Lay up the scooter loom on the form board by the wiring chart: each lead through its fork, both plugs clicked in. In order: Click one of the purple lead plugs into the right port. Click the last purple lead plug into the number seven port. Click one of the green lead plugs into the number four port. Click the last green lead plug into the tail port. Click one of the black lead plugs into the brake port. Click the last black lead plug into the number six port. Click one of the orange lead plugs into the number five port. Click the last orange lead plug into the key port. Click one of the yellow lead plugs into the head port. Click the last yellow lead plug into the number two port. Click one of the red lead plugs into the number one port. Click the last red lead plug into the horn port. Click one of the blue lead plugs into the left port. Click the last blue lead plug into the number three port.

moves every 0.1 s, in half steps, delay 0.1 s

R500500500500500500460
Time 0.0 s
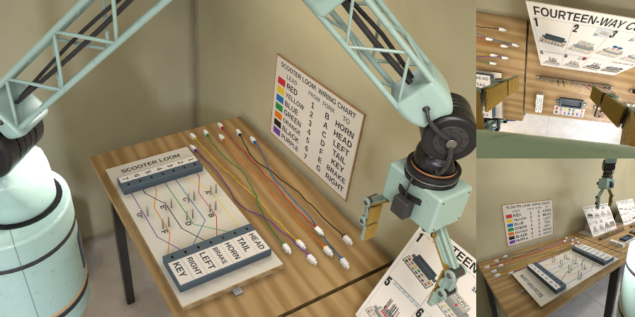C536 R587687416500600500550500413176e496530436

R499500504500502500460
R496500511498506498460
R489500523495514495460
R483498536490522494460
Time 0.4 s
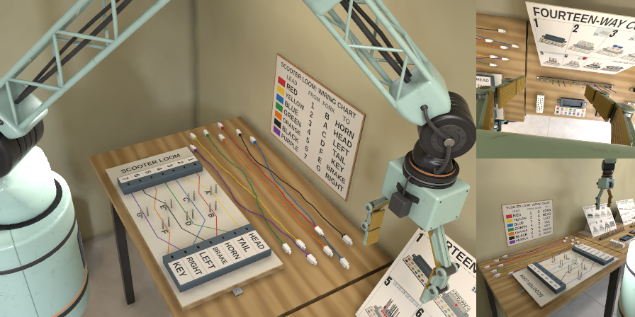C536 R587687418501600499547499412146e496529436

R479496546488528490460
R477498554487532488460
R474498557489534488460
R476496557489532488460
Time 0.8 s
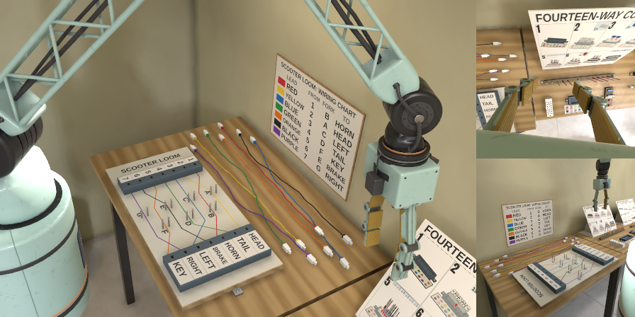C536 R582687428507599490526489404088e491523445

R476498557489532488460
R476498557491534486460
R478498556491534486474
R477498554493532485500
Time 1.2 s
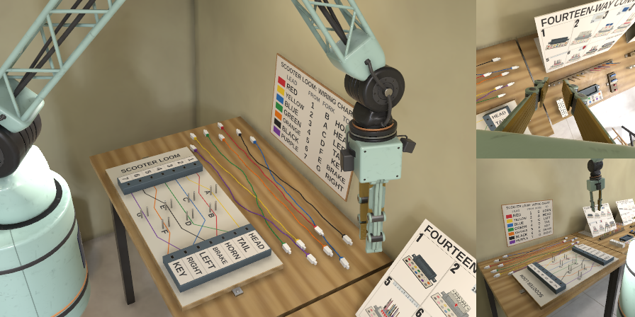C536 R577686440514597480500480402031e486518456

R477498554493530485500
R477498552493530485500
R477500552495530485500
R476500550495530485500
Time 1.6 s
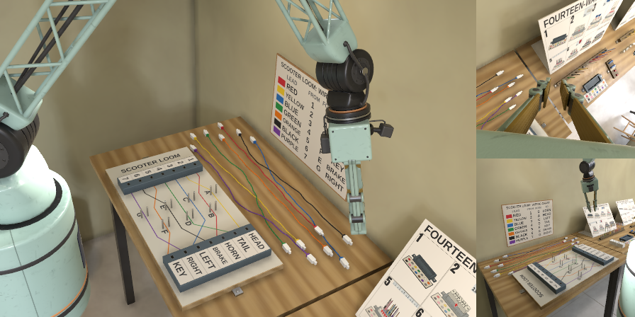C536 R572686451520594471476476406026e482515467

R476498550494530483500
R479498552494530481500
R477498554496530480500
R475500555496530480500
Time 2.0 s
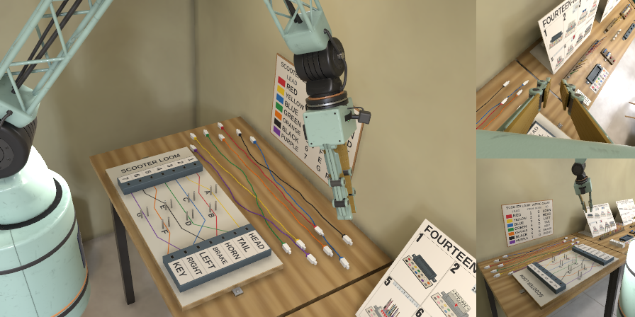C536 R567685462526589463453478414026e479514478

R475500555495530479500
R476500557497530476500
R476498557497528476500
R475498555497528476500
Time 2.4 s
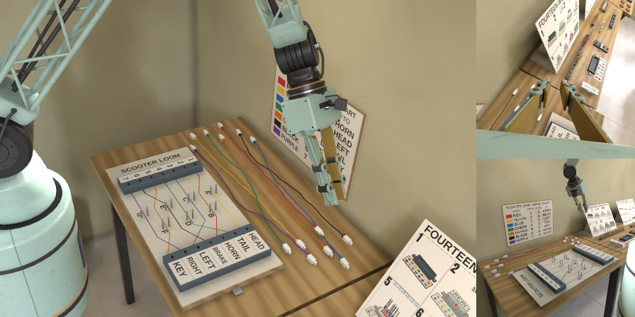C536 R562685473532583455433486427026e477514490

R479500552497526478500
R483500543498522480500
R485500532499516484500
R489500523500512490500
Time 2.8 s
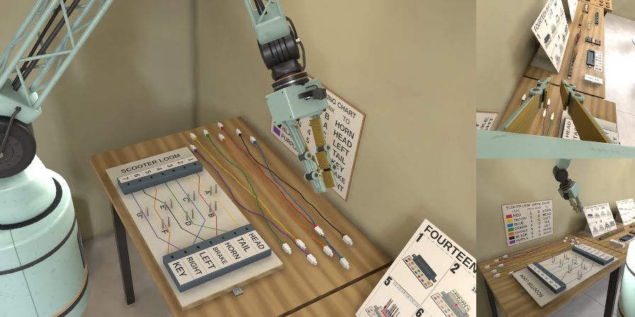C536 R558685484536577447420497440026e475516502

R493500514501508494500
R497502507
R498500502
hold
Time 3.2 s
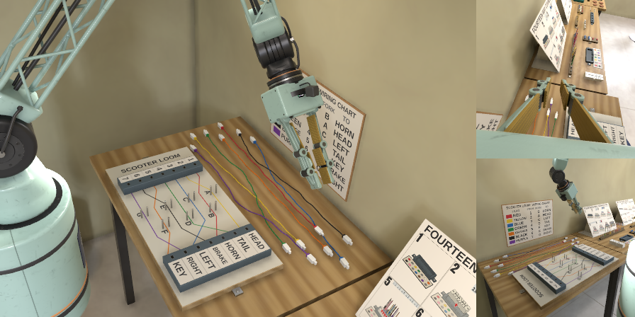C536 R556685486537575446417500444026e474517507

R500500500
hold
R500506500
R500516500e500516500
R500526500e498528500
